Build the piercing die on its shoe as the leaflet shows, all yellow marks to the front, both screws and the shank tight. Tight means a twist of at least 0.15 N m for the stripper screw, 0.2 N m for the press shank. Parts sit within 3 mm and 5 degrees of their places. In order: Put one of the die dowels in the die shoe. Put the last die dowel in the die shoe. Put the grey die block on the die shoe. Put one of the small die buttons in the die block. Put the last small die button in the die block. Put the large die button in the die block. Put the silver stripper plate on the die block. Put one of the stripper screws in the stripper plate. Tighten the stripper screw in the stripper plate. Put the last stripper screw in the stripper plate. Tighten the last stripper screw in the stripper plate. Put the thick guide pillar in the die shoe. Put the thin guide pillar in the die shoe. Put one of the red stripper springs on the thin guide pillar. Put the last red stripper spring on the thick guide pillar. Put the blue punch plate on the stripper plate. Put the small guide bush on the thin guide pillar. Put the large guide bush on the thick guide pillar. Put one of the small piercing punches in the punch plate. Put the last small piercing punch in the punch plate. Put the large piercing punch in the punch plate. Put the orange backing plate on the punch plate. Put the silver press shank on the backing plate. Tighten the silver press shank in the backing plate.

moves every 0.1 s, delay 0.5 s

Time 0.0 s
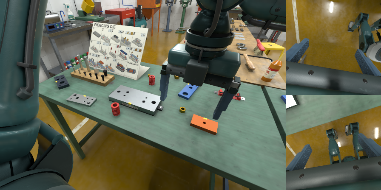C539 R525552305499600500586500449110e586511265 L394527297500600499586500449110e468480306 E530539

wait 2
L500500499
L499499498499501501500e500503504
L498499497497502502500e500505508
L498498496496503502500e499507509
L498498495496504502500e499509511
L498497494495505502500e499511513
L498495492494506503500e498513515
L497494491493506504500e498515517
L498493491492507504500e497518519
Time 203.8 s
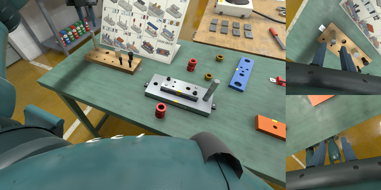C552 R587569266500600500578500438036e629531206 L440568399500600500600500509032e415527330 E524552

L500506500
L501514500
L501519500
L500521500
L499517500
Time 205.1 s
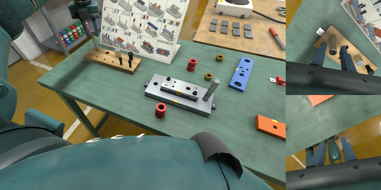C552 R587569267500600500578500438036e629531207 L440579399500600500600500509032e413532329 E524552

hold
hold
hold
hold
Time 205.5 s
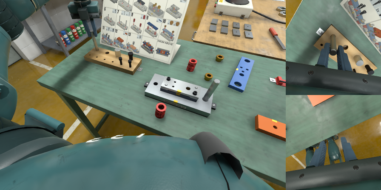C552 R587569267500600500578500438036e629531207 L440579399500600500600500509015e413532329 E524552

L500490500
L501480499
L506471495
L513468489
L523472480
L532479472
L536486468e495494497
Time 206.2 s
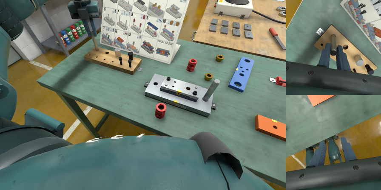C552 R587569266500600500578500438036e629531206 L440576399501600500600499509015e414530329 E524552

L538490468e498495498
L538494467e501497500
L539496467e505497502
L539497467
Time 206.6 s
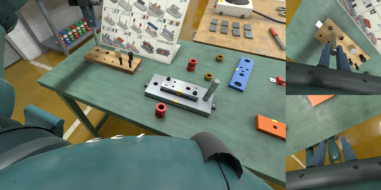C552 R587569266500600500578500437036e629531206 L448564392500600500600500509015e412527328 E524552

L540498467
L540499467
L539500467
L538501467
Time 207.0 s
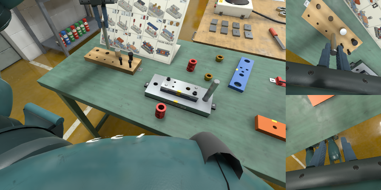C552 R587569266500600500578500438036e629531206 L464560378500600500600500509015e412525328 E524552

L538503467
L538505467e523494507
L538507468
L537512469
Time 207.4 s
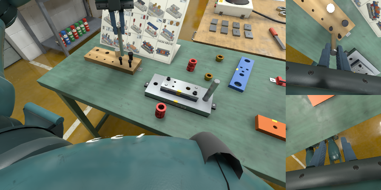C552 R587569266500600500578500437036e629531206 L482559363500600500600500509015e418524330 E524552

L533517472
L522519481
L512518490
L504512496
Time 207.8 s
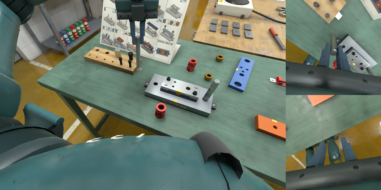C552 R587569267500600500578500438036e629531206 L498561348500600500600500509015e428522333 E524552

hold
hold
hold
L500500501
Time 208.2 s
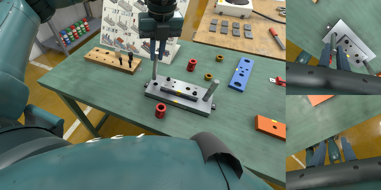C552 R587569266500600500578500438036e628531207 L510569338500600500600500509015e436525336 E524552

L500502502
L500503501
L500504500
L500504500
L500504500
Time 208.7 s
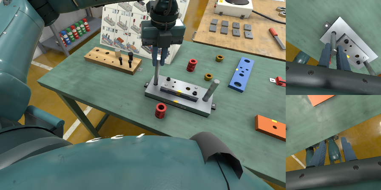C552 R587569267500600500578500438036e629531206 L511571337500600500600500509015e437525336 E524552

L500504500
L500505500
L500505500
L500504499
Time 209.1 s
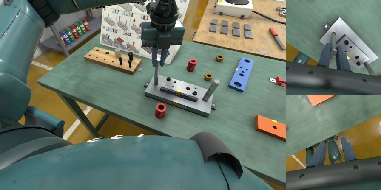C552 R587569266500600500578500437036e629531206 L511573338500600500600500509015e437526336 E524552

L500504499
L500504499
L500504500
L500505500
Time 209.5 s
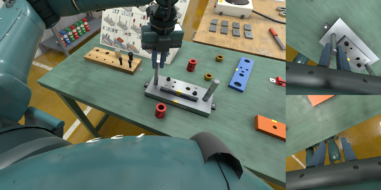C552 R587569266500600500578500437036e629531206 L511575338500600500600500509015e436527336 E524552

hold
L500501499
hold
hold
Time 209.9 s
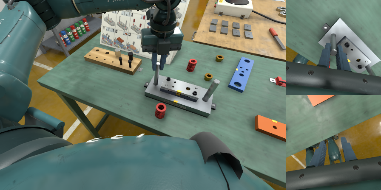C552 R587569266500600500578500437036e629531206 L511577338500600500600500509015e436528336 E524552

L500500500500500500511
hold
hold
hold
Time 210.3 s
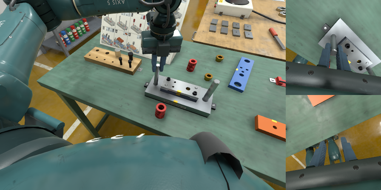C552 R587569266500600500578500438036e629531206 L511578338500600500600500509015e436529336 E524552

L500498500
L500490500
L500481498
L501482486
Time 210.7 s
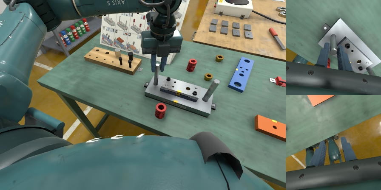C552 R587569267500600500578500438036e629531206 L511578338500600500600500509026e436529336 E524552

L502488473e503491499
L503503462e504495500
L503517455500500500524e508501501
L503524454
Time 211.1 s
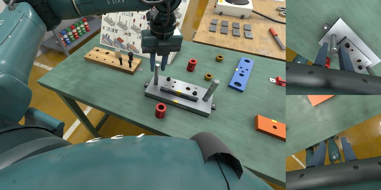C552 R587569266500600500578500438036e629531206 L511575338500600500600500509026e437527336 E524552

L503526458
L502524468
L501520480
L500512491
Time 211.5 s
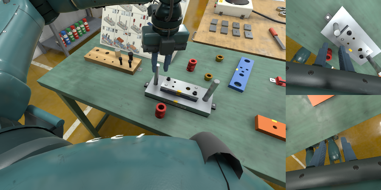C552 R587569267500600500578500437036e629531207 L512573324500600501600500509026e439525336 E524552

L500503497
hold
hold
L500506501
